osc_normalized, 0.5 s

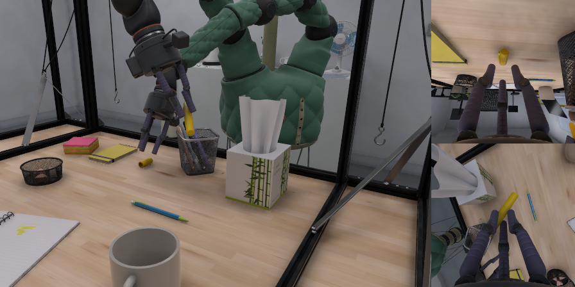R 584 -447 197, 31 37 -88, 82 -57 5, 20. L 370 -512 52, 41 -38 -83, 28 92 -28, 35. Camera 1249 -557 348, -92 25 -31, 25 97 2

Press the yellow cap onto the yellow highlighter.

[0.000, 0.000, 0.000, 0.000, 0.000, 0.000, 1.00, 0.004, -0.005, -0.149, 0.002, 0.002, -0.056, 0.32]
